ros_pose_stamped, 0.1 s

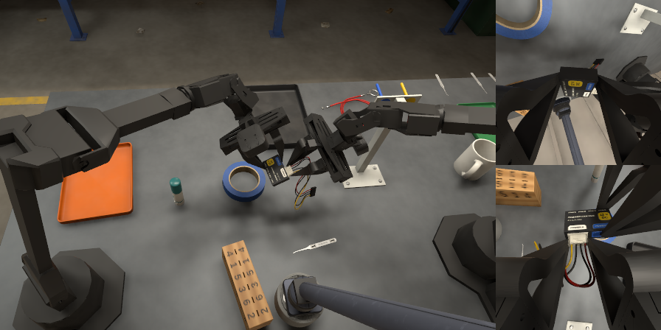R 241 -15 160, 1 59 -81, 95 24 19, 22. L 266 31 157, -33 -47 -82, 15 -88 45, 39. Camera -139 172 734, 57 -12 -82, -12 -99 6
right_pose: {position: {x: 0.2408, y: -0.0155, z: 0.1600}, orientation: {x: -0.563, y: -0.765, z: -0.254, w: 0.180}}
right_gripper: {position: 0.0221}
left_pose: {position: {x: 0.2661, y: 0.0307, z: 0.1567}, orientation: {x: 0.953, y: 0.034, z: -0.180, w: 0.242}}
left_gripper: {position: 0.0392}

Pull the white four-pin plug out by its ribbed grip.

right_pose: {position: {x: 0.2409, y: -0.0157, z: 0.1599}, orientation: {x: -0.564, y: -0.765, z: -0.254, w: 0.180}}
right_gripper: {position: 0.0121}
left_gripper: {position: 0.0291}
